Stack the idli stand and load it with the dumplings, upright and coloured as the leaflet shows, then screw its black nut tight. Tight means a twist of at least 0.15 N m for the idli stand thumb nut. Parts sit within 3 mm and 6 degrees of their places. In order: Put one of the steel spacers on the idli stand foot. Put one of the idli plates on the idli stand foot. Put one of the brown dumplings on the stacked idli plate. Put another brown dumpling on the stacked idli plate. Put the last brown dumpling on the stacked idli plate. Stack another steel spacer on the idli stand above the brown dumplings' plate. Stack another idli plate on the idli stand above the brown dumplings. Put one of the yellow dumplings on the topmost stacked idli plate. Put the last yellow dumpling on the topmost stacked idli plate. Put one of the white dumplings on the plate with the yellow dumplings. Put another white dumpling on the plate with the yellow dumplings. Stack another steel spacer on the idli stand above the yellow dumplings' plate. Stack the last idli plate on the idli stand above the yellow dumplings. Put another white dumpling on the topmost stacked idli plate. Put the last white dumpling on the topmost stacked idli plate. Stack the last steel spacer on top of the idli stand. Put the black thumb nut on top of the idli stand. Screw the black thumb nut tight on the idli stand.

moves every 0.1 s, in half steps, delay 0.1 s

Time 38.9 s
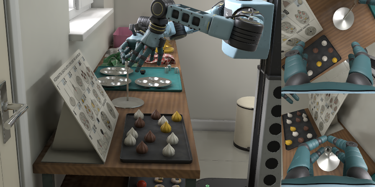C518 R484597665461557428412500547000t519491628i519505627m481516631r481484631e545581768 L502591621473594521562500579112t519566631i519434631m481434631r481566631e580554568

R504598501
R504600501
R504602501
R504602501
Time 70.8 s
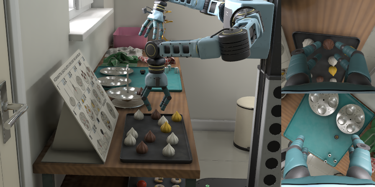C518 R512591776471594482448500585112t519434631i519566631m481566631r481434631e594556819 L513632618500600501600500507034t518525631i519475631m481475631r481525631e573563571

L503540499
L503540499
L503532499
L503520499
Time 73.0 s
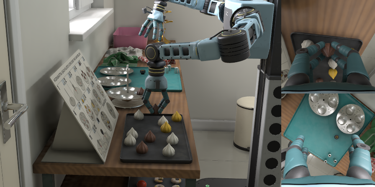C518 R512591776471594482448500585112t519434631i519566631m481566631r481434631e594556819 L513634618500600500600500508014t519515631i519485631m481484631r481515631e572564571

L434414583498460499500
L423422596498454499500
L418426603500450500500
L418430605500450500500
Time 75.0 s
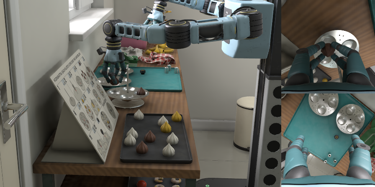C518 R511591776471594482448500585112t519434631i519566631m481566631r481434631e595556819 L471621667501600499561500579014t519515631i519485631m481484631r481515631e533564623

hold
hold
hold
hold
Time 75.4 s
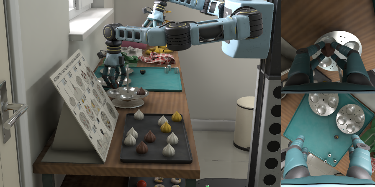C518 R511591776471594482448500585112t519434631i519566631m481566631r481434631e595556819 L471624667500600499562500579014t519515631i519485631m481484631r481515631e533565623

hold
hold
hold
L503498497
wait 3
L503512497502498501500
L504524495
L504534495
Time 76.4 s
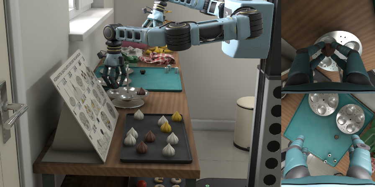C518 R512591776471594482448500585112t519434631i519566631m481566631r481434631e595556819 L471624667500600500561500579014t519515631i519485631m481484631r481515631e533566622

L504536495t500497499i500507498m500507498r500493498
L503528497t500499499i500502499m500502499r500498499
Lt500501500i500499500m500499500r500501500
Lt500502500i500498500m500498500r500502500
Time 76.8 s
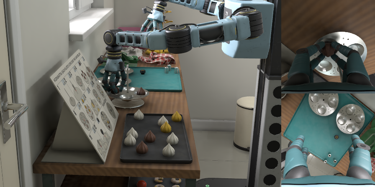C518 R511591776471594482448500585112t519434631i519566631m481566631r481434631e595556819 L471629667500600500561500579014t519515631i519485631m481484631r481515631e534568622

Lt500501500i500499500m500499500r500501500
Lt500502500i500498500m500497500r500502500
Lt500502500i500498500r500503500
Li500498500
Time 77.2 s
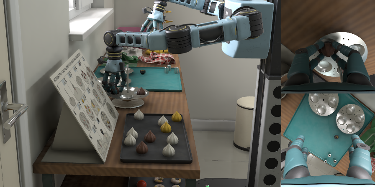C518 R512591776471594482448500585112t519434631i519566631m481566631r481434631e595556819 L471630667500600500561500579019t519517631i519482631m481482631r481517631e534568622

Lt500502500i500496500m500496500r500505500
Lt500502500i500497500m500498500
Li500498500
Lr500501500
hold
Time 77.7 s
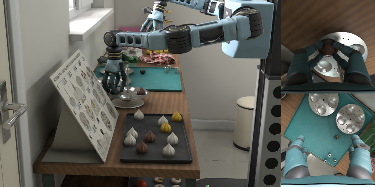C518 R512591776471594482448500585112t519434631i519566631m481566631r481434631e595556819 L471630667500600500561500579025t519520631i519479631m481479631r481521631e534568622

Lr500499500
L503498499
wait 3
L503484497
L503468497
L501434496r500501500
L501404498
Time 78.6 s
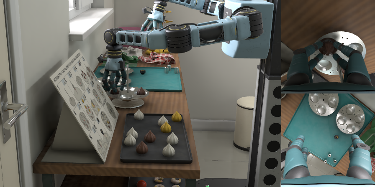C518 R511591776471594482448500585112t519434631i519566631m481566631r481434631e595556819 L472627667500600500561500579025t519520631i519479631m481479631r481520631e534568622

L503378499
L503362497
L505364491t500501500
L508380482t500504500i500496500m500496500r500504500
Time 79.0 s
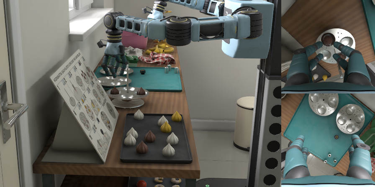C518 R512591776471594482448500585112t519434631i519566631m481566631r481434631e595556819 L471612667500600500561500579025t519520631i519479631m481479631r481521631e533561621

L516414459501502498500
L523452432501504498500r500503500
L532490401500506500500
L539516380500506500500t500501500
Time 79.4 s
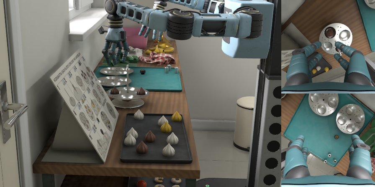C518 R512591776471594482447500585112t519434631i519566631m481566631r481434631e595556819 L474596661500600500562500579033t519524631i519476631m481475631r481525631e534554616

L546532366500508500500
L548540360501508498500
L548542358499508497500
L548544358499508497500
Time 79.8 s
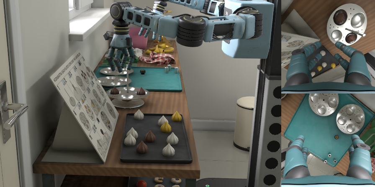C518 R512591776471594482447500585112t519434631i519566631m481566631r481434631e595556819 L480601641499600501565500576034t519525631i519475631m481475631r481525631e541557599

L548544358
L548544358499506497500
L548542358499508497500
L548542358500508500500
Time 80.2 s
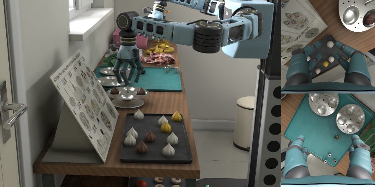C518 R512591776471594482447500585112t519434631i519566631m481566631r481434631e595556819 L488608619500600500568500574034t519525631i519475631m481475631r481525631e553560584

L550540359500508500500
L550540359500508500500
L548540358498508499500
L548540360498508499500
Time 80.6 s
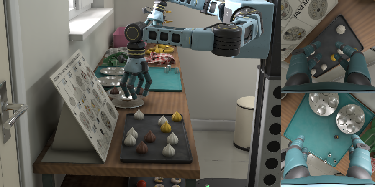C518 R512591776471594482447500585112t519434631i519566631m481566631r481434631e595556819 L494613600500600501570500571034t519525631i519475631m481475631r481525631e567560574

L548542360498506499500
L546544364500506500500
L542552377500506500500
L537560398
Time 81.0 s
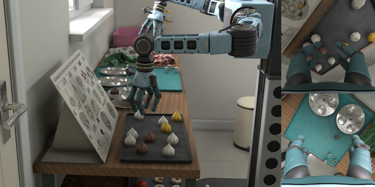C518 R512591776471594482447500585112t519434631i519566631m481566631r481434631e594556819 L501620579500600501573499568034t519525631i519475631m481475631r481525631e577560569

L525560432498504499500
L515550461
L508532482
hold
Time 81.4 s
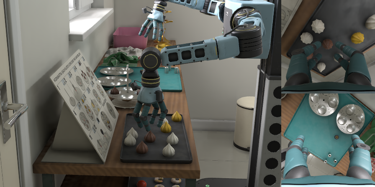C518 R511591776471594482448500585112t519434631i519566631m481566631r481434631e594556819 L506630565500600501575499566034t519525631i519475631m481475631r481525631e581560568

L503506499
hold
hold
hold
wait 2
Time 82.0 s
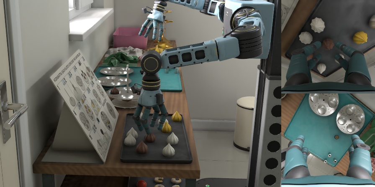C518 R512591776471594482448500585112t519434631i519566631m481566631r481434631e594556819 L506632565500600500575499566034t519525631i519475631m481475631r481525631e581561568

hold
L501498503
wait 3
L501506503
L503514503499500502500
L503530503
L503540503
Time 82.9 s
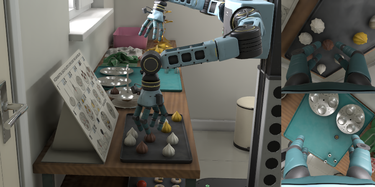C518 R512591776471594482448500585112t519434631i519566631m481566631r481434631e594556819 L506632565500600500575500566034t519525631i519475631m481475631r481525631e581561568

L502540501
L502532501
L502520501
hold
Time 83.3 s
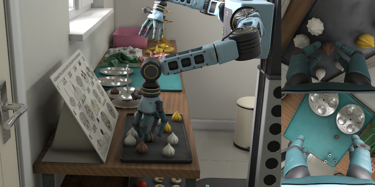C518 R511591776471594482448500585112t519434631i519566631m481566631r481434631e594556819 L506638565500600500575500566034t519525631i519475631m481475631r481525631e580562568

hold
L502500501t500494500i500507500m500506500r500494500
Lt500488500i500513500m500512500r500488500
Lt500488500i500513500m500512500r500488500
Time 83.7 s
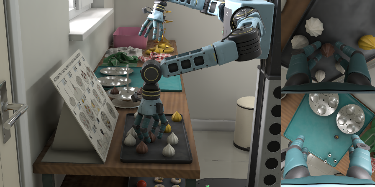C518 R512591776471594482448500585112t519434631i519566631m481566631r481434631e594556819 L506640566500600500575500566034t519525631i519475631m481475631r481525631e580562568

Lt500496500i500503499m500504499r500496499
Lt500498498i500506497m500506497r500494497
Lt500497497i500508496m500508496r500493496
Lt500496498m500508497r500493497
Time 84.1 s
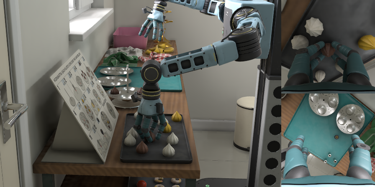C518 R512591776471594482448500585112t519434631i519566631m481566631r481434631e594556819 L506640566500600500575500566016t519516631i519484631m481483631r481517631e580562568

Li500506498m500506498
hold
hold
L501486504
L500472513
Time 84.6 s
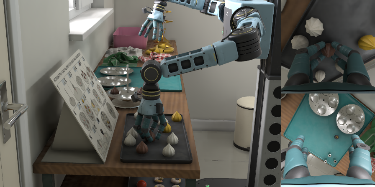C518 R512591776471594482448500585112t519434631i519566631m481566631r481434631e594556819 L506640566500600500575500566014t519515630i519485630m481484630r481516630e580562568

L496452537
L493438565500502500500
L487430595500504500500
L484430615
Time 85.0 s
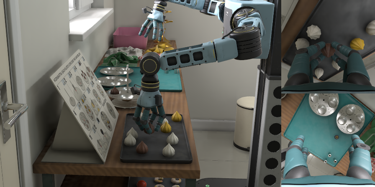C518 R512591776471594483448500585112t519434631i519566631m481566631r481434631e594556819 L505633572499600500575501566014t519515630i519485630m481484630r481516630e581561568

L482432627500506500500e462496512
L480436633e454498518
L481438635500506500500e444496523
L481438637501506498500
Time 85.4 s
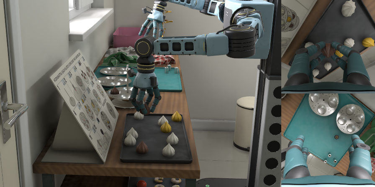C518 R511591776471594482448500585112t519434631i519566631m481566631r481434631e594556819 L502622591499600500577501564014t519515630i519485630m481484630r481516630e577561569

L481440637501506498500
L481438637500506500500
L481440637502506501500
L481440637502506501500
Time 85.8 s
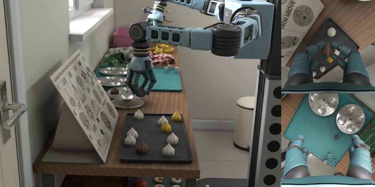C518 R511591776471594482448500585112t519434631i519566631m481566631r481434631e594557819 L498613612500600499579501561014t519515630i519485630m481484630r481516630e566560574

L481440637502506501500
L481438637500506500500
L483438638500506500500
L483440638
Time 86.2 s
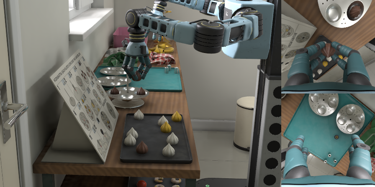C518 R511591776471594483448500585112t519434631i519566631m481566631r481434631e594557819 L494604633500600499581500559014t519515630i519485630m481484630r481516630e554559583

L481440637502506501500
L481440637502506501500
L481444637502506501500
L483454636500506500500
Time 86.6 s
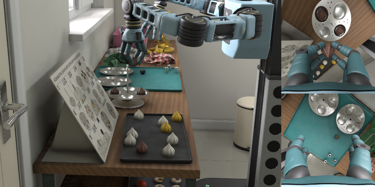C518 R511591776471594483448500585112t519434631i519566631m481566631r481434631e594557819 L490595654500600500583500556014t519515630i519485630m481484630r481516630e542556597

L484480628
L486510616501504503500
L489550589501504503500
L493584563
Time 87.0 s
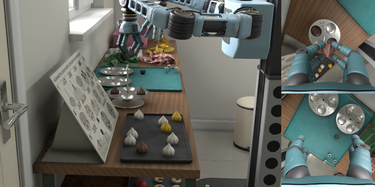C518 R511591776471594482448500585112t519434631i519566631m481566631r481434631e594557819 L487592674501600499584500555014t519515630i519485630m481484630r481516630e534553615

L497608535
L499620516
L501624504
L503618499
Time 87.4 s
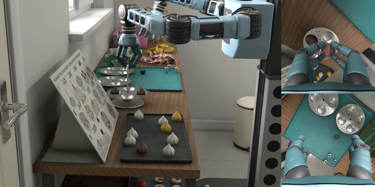C518 R511591776471594482448500585112t519434631i519566631m481566631r481434631e594557819 L486605681500600499584500554014t519515630i519485630m481484630r481516630e533559621

L503598497
L501572496
L503544497
hold
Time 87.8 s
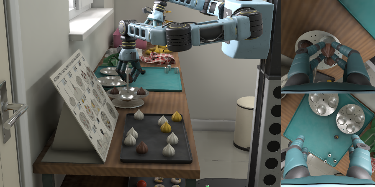C518 R511591776471594482448500585112t519434631i519566631m481566631r481434631e594557819 L486623681500600500584500554014t519515630i519485630m481484630r481516630e534566621

hold
hold
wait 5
L501498496
L502498494
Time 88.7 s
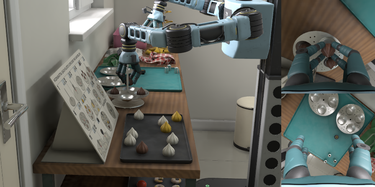C518 R512591776471594482448500585112t519434631i519566631m481566631r481434631e594557819 L486624681500600500584500554014t519515630i519485630m481484630r481516630e534567621

hold
hold
hold
hold
L501512498
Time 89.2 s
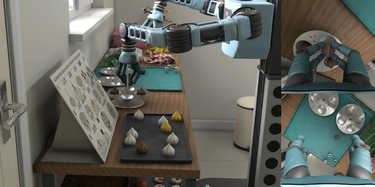C518 R512591776471594482448500585112t519434631i519566631m481566631r481434631e594557819 L486624680500600500584500554014t519515630i519485630m481484630r481516630e534567620

L501522496500502500500
L501532496
L503534499t500498500i500504499m500505499r500495499
L503526499t500499500i500501500m500502500r500498500
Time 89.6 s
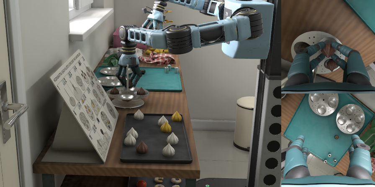C518 R512591776471594482448500585112t519434631i519566631m481566631r481434631e594557819 L486628680500600500585500553014t519515630i519485630m481484630r481516630e534568621

Lt500501500i500499500m500499500r500501500
Lt500501500i500499500m500498500r500501500
hold
hold
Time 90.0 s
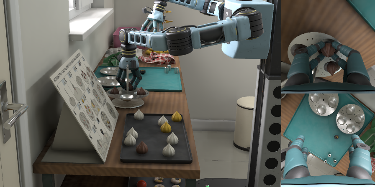C518 R512591776471594482448500585112t519434631i519566631m481566631r481434631e594557819 L486630680500600500585500553017t519517630i519484631m481483631r481517631e534570621

Lt500502500i500498500m500498500r500502500
Lt500503500r500503500
Li500498499r500503499
Lt500501500m500498500r500501500
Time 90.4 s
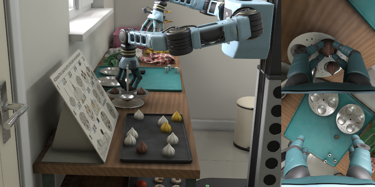C518 R512591776471594482448500585112t519434631i519566631m481566631r481434631e594557819 L486630680500600500585500553020t519519631i519482631m481482631r481519631e534570621

hold
L501498498
Lt500499500m500498500
L501496498
Li500500501m500499500
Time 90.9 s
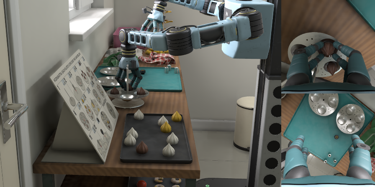C518 R512591776471594482448500585112t519434631i519566631m481566631r481434631e594557819 L486630680500600500585500553022t519519631i519481630m481481630r481520631e534570621

Lm500501500
Lt500501500i500499501m500500501
Lt500502500i500498500r500501500
Li500498500
Lm500499500
hold
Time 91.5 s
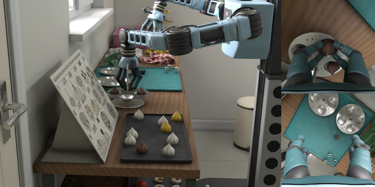C518 R512591776471594482448500585112t519434631i519566631m481566631r481434631e594557819 L486630680500600500585500553025t519520631i519479631m481479631r481520631e534570621

L503498497
L503488497r500501500
L503470497
L503440499
L503410499
L503384499
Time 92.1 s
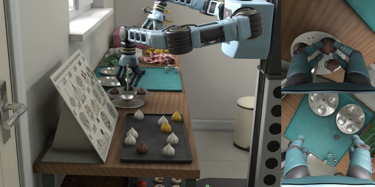C518 R511591776471594482448500585112t519434631i519566631m481566631r481434631e594557819 L486627680500600500585500553025t519520631i519479631m481479631r481521631e534568620

L501368498501500498500
L501366496
L502374494t500504500i500496500m500496500r500504500
L503402484
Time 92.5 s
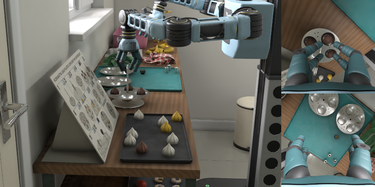C518 R512591776471594482448500585112t519434631i519566631m481566631r481434631e594557819 L486608680500600500585500553025t519520631i519479631m481479631r481521631e533560620

L507432468500498500500
L508470439500494500500
L510496408500490500500
L510516383500488500500
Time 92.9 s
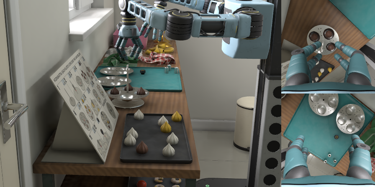C518 R512591776471594482448500585112t519434631i519566631m481566631r481434631e594557819 L486595677500600500584500554032t519524631i519476631m481475631r481525631e534555617

L512526367500488500500
L514530359499488497500
L515532355499488497500
L515532355499486497500
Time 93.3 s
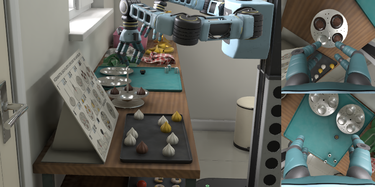C518 R511591776471594482447500585112t519434631i519566631m481566631r481434631e594557819 L488598658499600501581500559033t519524631i519475631m481475631r481525631e539557602

L514532355498486499500
L514530355500486500500
L514532355500488500500e570502425
L515530355500488500500
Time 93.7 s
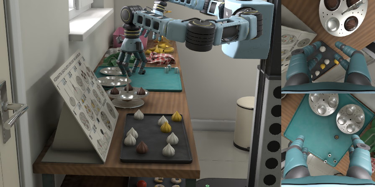C518 R512591776471594482447500585112t519434631i519566631m481566631r481434631e594557819 L490604636500600501576500564033t519524631i519475631m481475631r481525631e549559588

L515532355498488499500
L515532355498486499500
L514532355498486499500
L514530355498486499500
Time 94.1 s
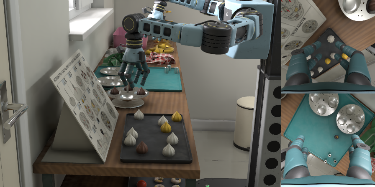C518 R512591776471594482447500585112t519434631i519566631m481566631r481434631e594557819 L492608616500600501573500569033t519524631i519475631m481475631r481525631e560560578

L514530355500486500500
L515530355500488500500
L515530355500488500500
L515532355498488499500
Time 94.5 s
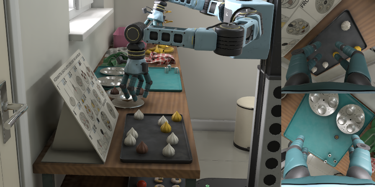C518 R512591776471594482447500585112t519434631i519566631m481566631r481434631e594557819 L494613594500600501567499574033t519524631i519475631m481475631r481525631e569560572

L514530355497486501500
L515532357497486501500
L515530357497486501500
L515530363497488501500
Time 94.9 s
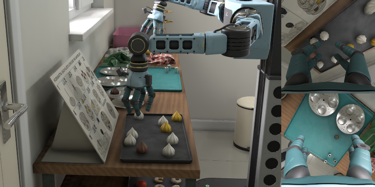C518 R511591776471594482448500585112t519434631i519566631m481566631r481434631e594557819 L497619569500600501561499579033t519524631i519475631m481475631r481525631e573560571

L513530374497488501500
L511538400
L507546429498494499500
L505550460
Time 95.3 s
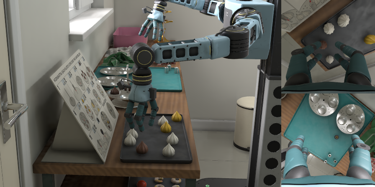C518 R512591776471594482448500585112t519434631i519566631m481566631r481434631e594557819 L499623550500600501557499582033t519524631i519475631m481475631r481525631e572562571

L502544482
L502532494497498501500
hold
hold
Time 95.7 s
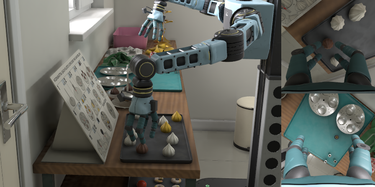C518 R511591776471594482448500585112t519434631i519566631m481566631r481434631e594557819 L500630543501600501555499583033t519524631i519475631m481475631r481525631e569564573

hold
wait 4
L501498503
L501498504
hold
